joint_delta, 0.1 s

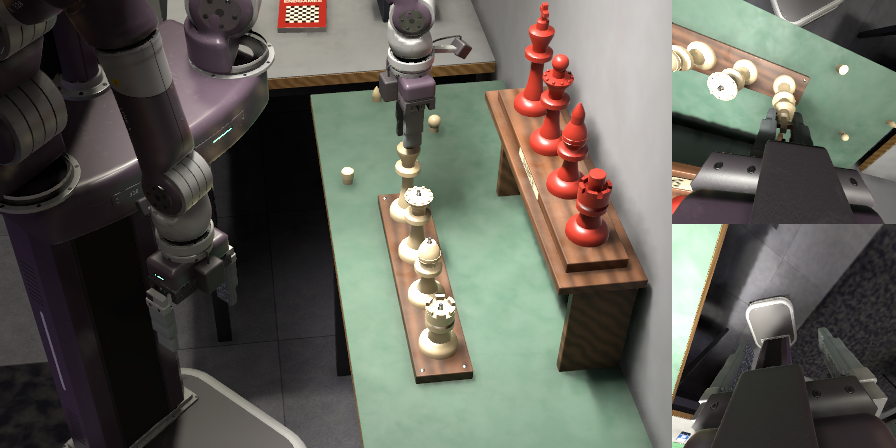R joints -8 12 29 126 0 13 8, 315 -151 202, 0 0 -100, 0 -100 0, 94. L joints 36 9 40 116 -1 14 -160, 281 348 186, 0 0 -100, -82 57 0, 23. Torso joints 806. Base. Camera 1049 -726 1163, -49 57 -66, 77 64 -2

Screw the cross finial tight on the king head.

L500500500500500500479492 B500500500
